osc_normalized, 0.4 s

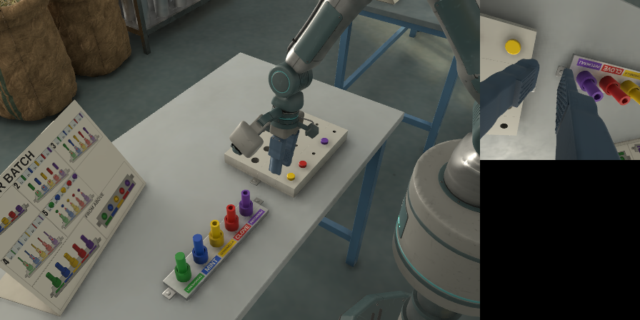R 488 64 121, 5 18 -98, 25 95 18, 26. Base. Camera 220 849 929, 31 -66 -68, -92 -39 -4

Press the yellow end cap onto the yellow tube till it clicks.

[-0.096, -0.257, -0.255, -0.020, -0.005, 0.001, 0.43, 0.000, 0.000, 0.000]
